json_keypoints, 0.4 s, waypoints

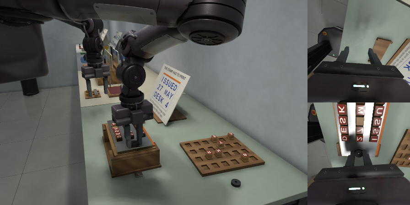R 306 -188 851, 0 0 -100, 95 -31 0, 24. L 413 198 892, 0 0 -100, 98 -19 0, 60. Base. Camera -52 -665 1203, 64 69 -36, 73 -68 -1
{"right": {"points": [306.4, -188.0, 970.7, 285.7, -181.2, 850.7, 327.2, -194.5, 850.7]}, "left": {"points": [413.2, 198.3, 1011.8, 452.4, 190.9, 891.8, 373.8, 205.9, 891.9]}, "base": [0.0, 0.0, 0.000]}

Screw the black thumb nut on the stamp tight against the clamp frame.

{"right": {"points": [307.0, -188.5, 970.2, 294.3, -173.6, 850.2, 319.5, -203.1, 850.1]}, "left": {"points": [413.1, 198.1, 1011.9, 452.4, 190.8, 891.9, 373.7, 205.8, 891.9]}}
